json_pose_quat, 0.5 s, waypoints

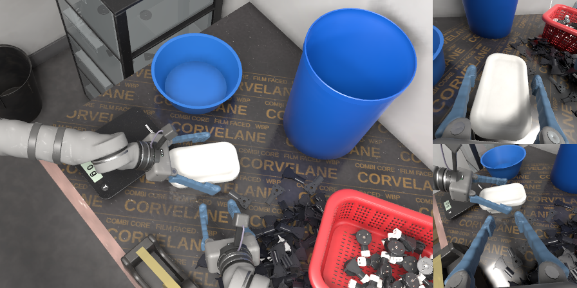R 547 -35 120, 50 65 -57, 79 -61 0, 45. L 638 70 62, 68 -53 -50, -62 -79 0, 124. Camera 235 -208 1145, 37 25 -89, 66 -75 7
{"right": {"position": [0.547, -0.035, 0.120], "rotation": [0.202, -0.797, -0.390, -0.414], "gripper": 0.045}, "left": {"position": [0.638, 0.070, 0.062], "rotation": [0.161, 0.819, -0.284, 0.473], "gripper": 0.124}}

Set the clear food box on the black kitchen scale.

{"left": {"position": [0.640, 0.072, 0.105], "rotation": [0.154, 0.788, -0.353, 0.481]}}
